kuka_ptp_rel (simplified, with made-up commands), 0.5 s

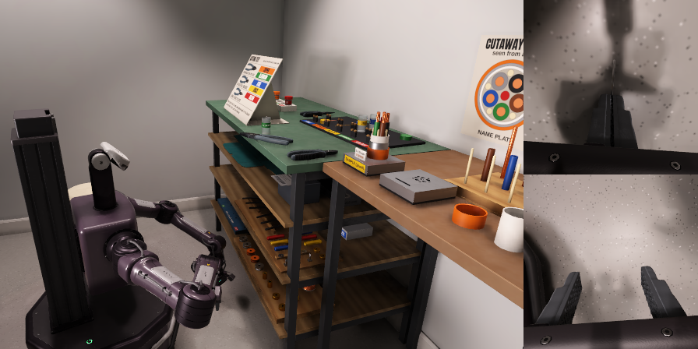R joints 86 74 -107 137 -53 -16 86, 345 -169 204, 19 32 -93, 85 -53 0, 60. L joints 65 15 -99 64 -65 -15 73, 491 75 19, 0 0 -100, -90 -44 0, 1. Torso joints 49. Base. Camera -94 -1240 1187, 50 79 -35, 85 -53 2

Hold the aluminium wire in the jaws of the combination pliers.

R: PTP_REL {A1 -1.35, A2 -1.63, A3 -0.10, A4 -2.97, A5 3.33, A6 2.62, A7 -7.10}
R: GRIP(19.5)
L: PTP_REL {A1 1.07, A2 1.37, A3 0.98, A4 3.60, A5 -2.07, A6 -0.65, A7 1.82}
L: GRIP(0.0)
